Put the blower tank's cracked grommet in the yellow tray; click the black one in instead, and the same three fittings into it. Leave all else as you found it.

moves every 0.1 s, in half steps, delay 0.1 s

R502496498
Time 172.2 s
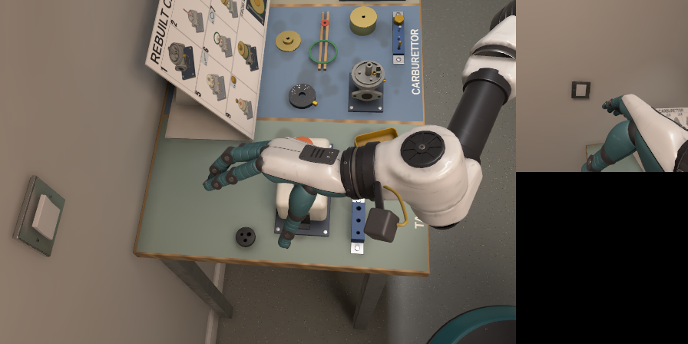C564 R480654310437573475428458556096t515488623i521606624m504606625r487607622l472604602e579650369

B501502497
B504508490
B508517479
B513525468
B517533458
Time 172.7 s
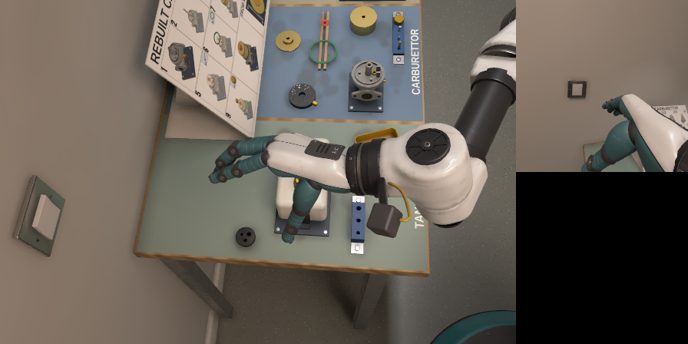C564 R483654312436573478432458560096t515488623i521606624m504606625r487607622l472604602e585649364

B521540448
B524546440
B528551433
B530554429
B532558424
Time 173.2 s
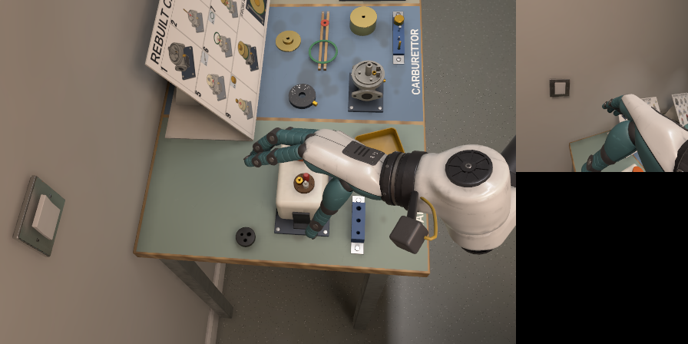C564 R493654315432573493447458573096t515488623i521606624m504606625r487607622l472604602e604650344

B534560420
B535561419
B535561419
B533559422
B532557424
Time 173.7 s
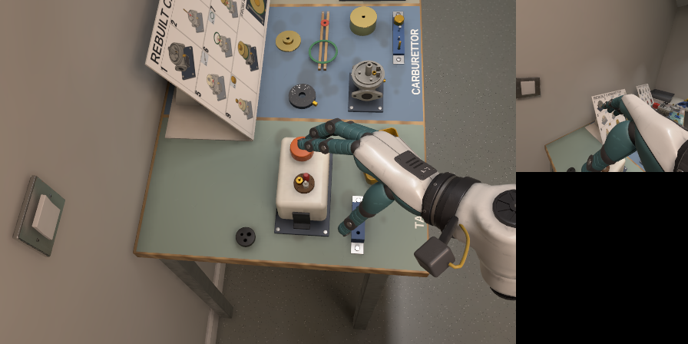C564 R507654317434573514471458586096t515488623i521606624m504606625r487607622l472604602e622651312

B530554428
B527550434
B524544442
B520538450
B517532458
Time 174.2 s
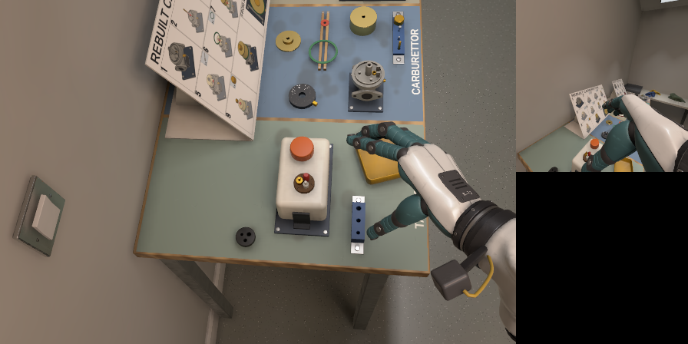C564 R518654316439573529492458590096t515488623i521606624m504606625r487607622l472604602e629651284

B512524469
B508516479
B504508490
hold
hold
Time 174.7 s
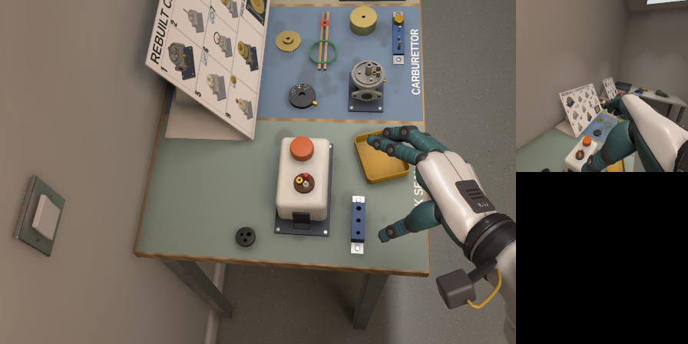C564 R521654315441573533498458591096t515488623i521606624m504606625r487607622l472604602e630652276

hold
hold
hold
hold
hold
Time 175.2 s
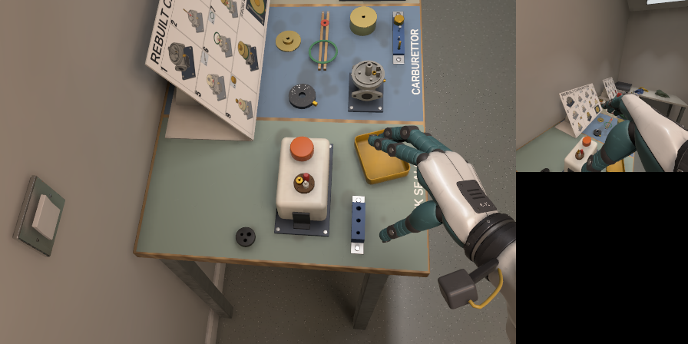C564 R521654315441574533498458591096t515488623i521606624m504606625r487607622l472604602e630650276

hold
hold
Ri499500500m500490500r500497501
Ri497500500m500466493r500476499l501488505
Ri495500500m501446471r501442481l505457504
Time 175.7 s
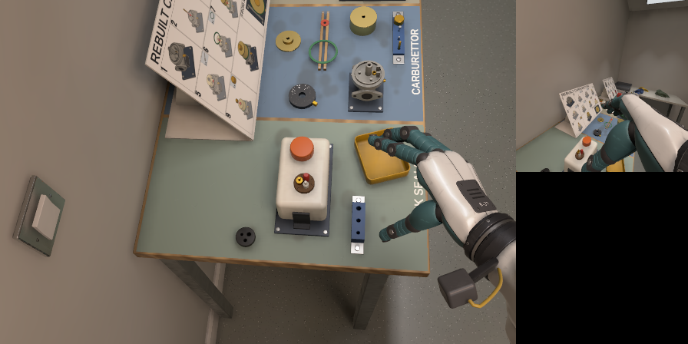C564 R521654315441574533498458591095t515488623i520606624m504591624r487598623l472601604e630650276

Ri495500500m502453457r502441455l507438480
Rm501475463r503465451l505452456
Rm501493481l502481460
Rm501498493l501499477
Rm500500495l501500495
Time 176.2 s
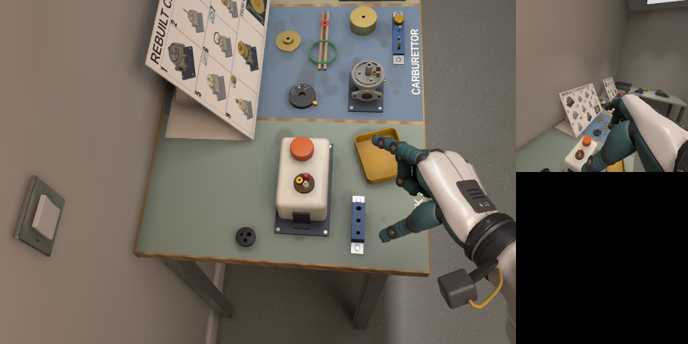C564 R521654315441574533498458591072t515488623i515605624m506544578r490540570l478538564e630650276

Rm500500496r500501496l500501496
Rr500500498l500500498
Rr500500498
Rr500500498l500500499
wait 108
R497498496
R496504501497498496500
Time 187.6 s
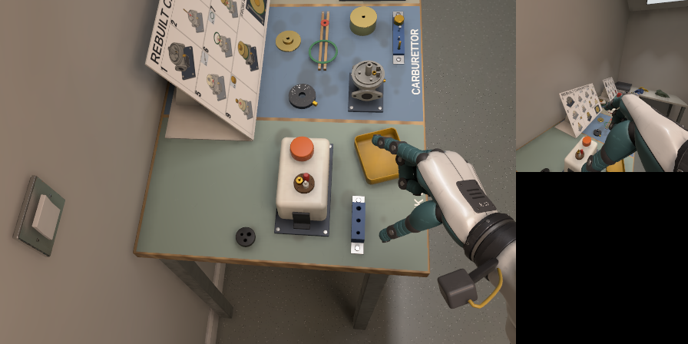C564 R521654315441573533498458591072t515488623i515605624m506544574r490540566l478539559e630650276

R495514507493494493500
R492524513486492490500
R490536518482488486500
R489542522478484485500
R489544524474482488500
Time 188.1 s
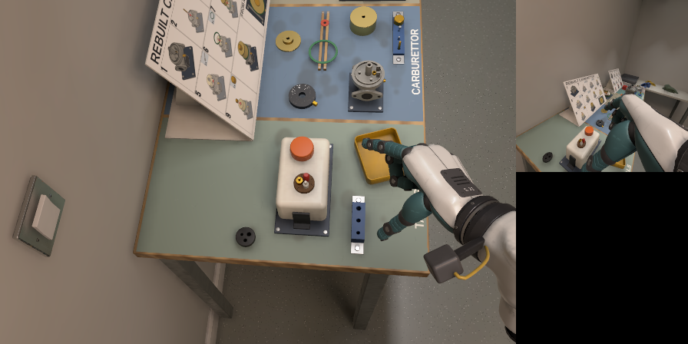C564 R520663319446583517485471595072t515488623i515605624m506544574r490540566l478539559e629648275

R490540526475480492500
R490536526473480498500
R490528526474480504500
R490516528479482509500
R492504529484486514500
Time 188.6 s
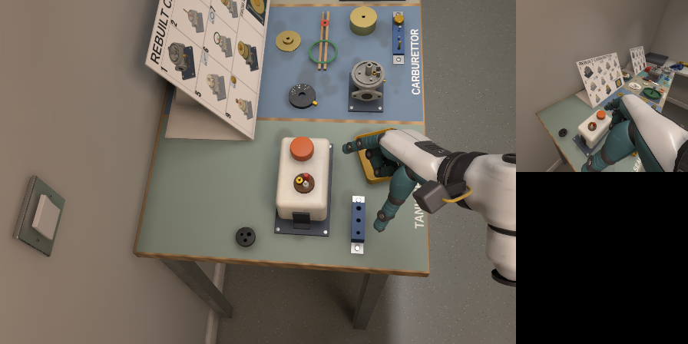C564 R517673325446583488468493594072t515488623i515605624m506544574r490540566l478539559e626644275

R492496531486490518500
R494490531491492520500
R496484529495494519500
R498482527496498517500
R499486520498500512500
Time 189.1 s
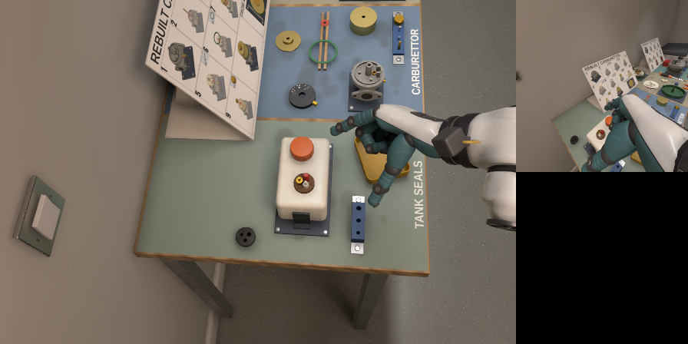C564 R515671334435572477462495592072t515488623i515605624m506544574r490540566l478539559e623641275

R500488512499500508500
hold
R500496498
hold
hold
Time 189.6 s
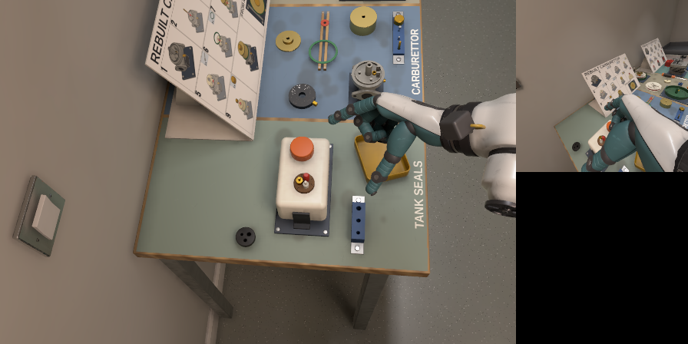C564 R514670336432569476462494592072t515488623i515605624m506544574r490540566l478539559e622639275

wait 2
R501494494
R501492492
hold
R501496494
hold
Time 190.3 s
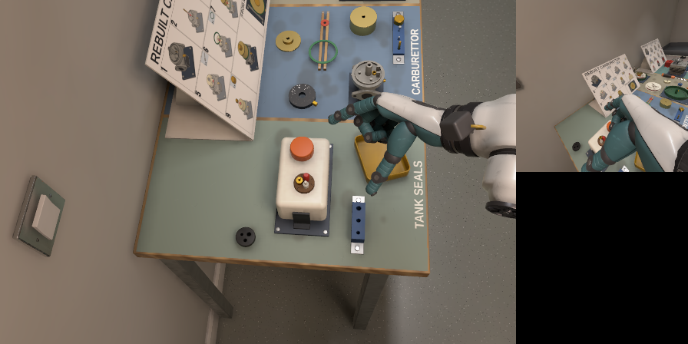C564 R515669335432570477462494592072t515488623i515605624m506544574r490540566l478539559e623639275

hold
R501496496
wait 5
R500494500502502502500
R501490508505504503500
R502486516505506503500
R501480524507510505500
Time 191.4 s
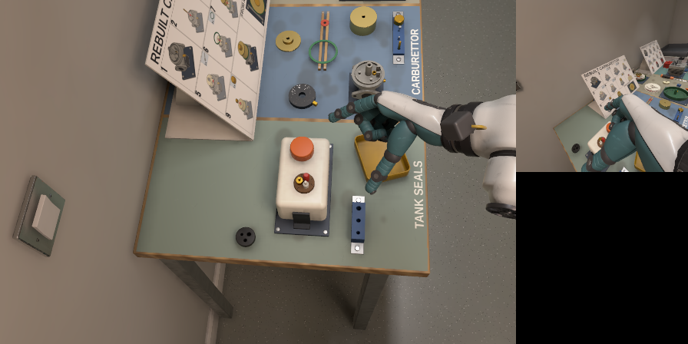C564 R515668338430569480465492593072t515488623i515605624m506544574r490540566l478539559e623640275

R500474530509512509500
R501468536510512511500
R500462538512512512500
R499458536514512514500
R497456535514510516500
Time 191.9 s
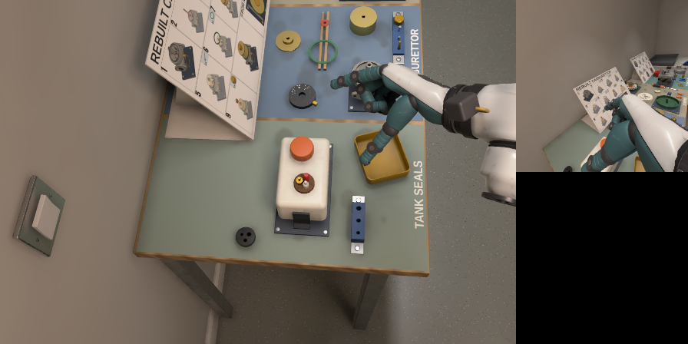C564 R514661347424564492475482595072t515488623i515605624m506544574r490540566l478539559e621640276

R497454533516506516500
R492454525516502516500
R490458518516500514500
R487462508514496512500
R484470498512492510500
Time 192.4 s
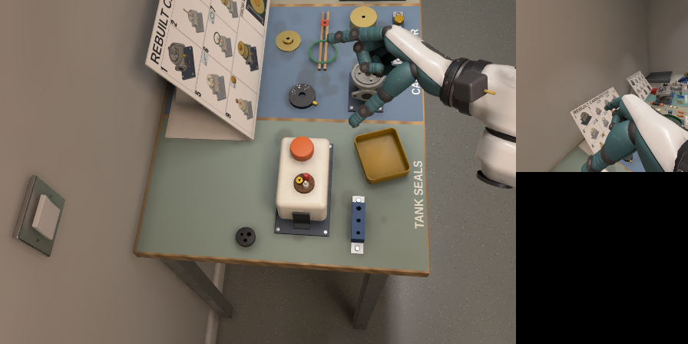C564 R512650355416554503481466592072t515488623i515605624m506544574r490540566l478539559e617639277

R480478491511488506500
R480490485508484503500e485506508
R479502479504482499500e483506510
R480520475499482494500e485506508
R482528470498482488500
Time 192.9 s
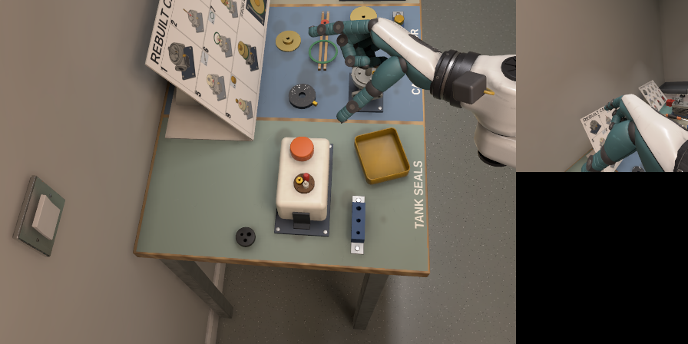C564 R507648352415552495470459587072t515488623i515605624m506544574r490540566l478539559e613639279

R486538470496482484500
R492548473493484481500
R497554476491486477500
R501556478488490475500
R505554481489492477500
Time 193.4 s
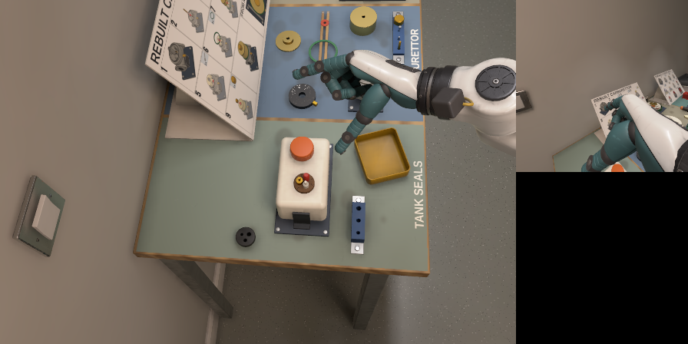C564 R504661346426564480453471583072t515488623i515605624m506544574r490540566l478539559e610639280

R512554484489494477500
R514550488491498477500
R515544490491500479500
R513534492493500483500
R511526492496500486500
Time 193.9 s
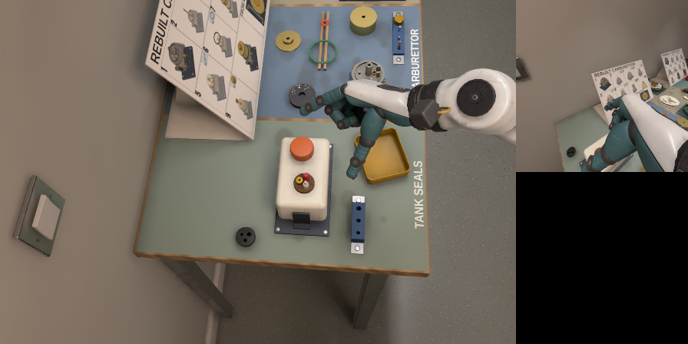C564 R508677343441576471446490584072t515488623i515605624m506544574r490540566l478539559e607640281

R509518495496500488500
R507508495
R503500495
hold
R501496496
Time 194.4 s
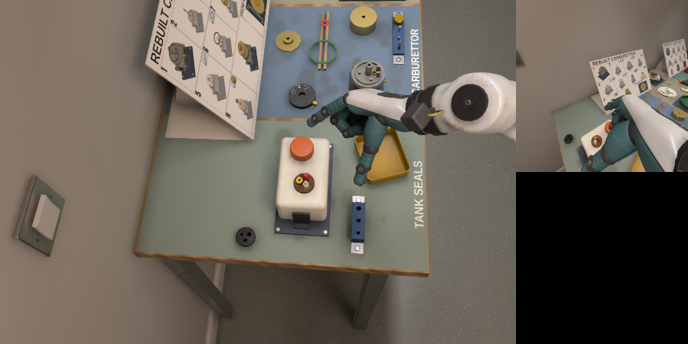C564 R509680342445578470446495584072t515488623i515605624m506544574r490540566l478539559e607640281

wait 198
R510496501501498510500t500505502i500490502
R521498507503498522500t500512502i500483502
R534502513507500533500t500512501i500485501
R539502517510502541500t500512500i500489500
R537502521518506544500t500509500i500489500
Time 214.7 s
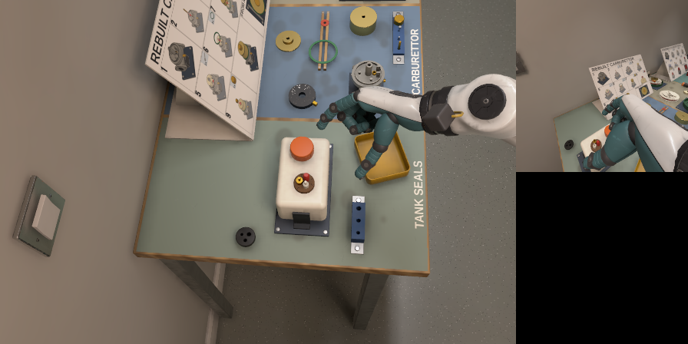C564 R513680345433568472447482583051t515500625i515588626m506544574r490540566l478539559e618653282

R530504524526512543500t500511500i500489500
R517504518527514532500t500511500i500489500
R506502513521514519500t500509500i500488500
R502500512518514514500t500509500i500487500
R502500512516514514500t500509500i500494500
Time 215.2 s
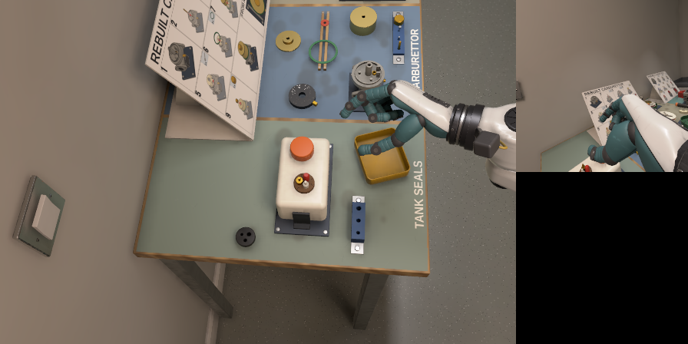C564 R517681352414550491465453581027t515515625i515571626m506544574r490540566l478539559e626674282

R502504512516516514500t500510500i500495500
R496506513518520512500t500503499i500495499
R490506516518524510500t501517495i503480493m500500498r500500499l501500499
R488504518518526512500t500504499i500498499m500500501r500500501l501500500
R488504516516528510500t501517495i502487495m500500499r500500499l500500499
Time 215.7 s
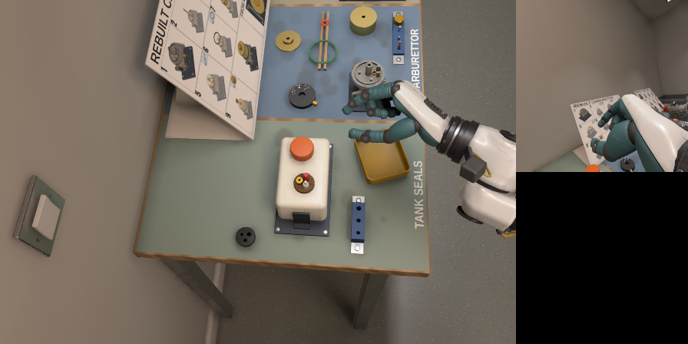C564 R516682358409540514485439577002t516532622i517553622m506544573r490540565l479539559e619703279

R486506514511530508500t499495502i498511503m500500501r500500501l500500501
R488504512509532509500t500503500i500499500m500500499r500500499l500501500
R486506512507534509500t499493503i498511503m500500501r500500501l500500501
R478504515503542508500
R472502518497548507500
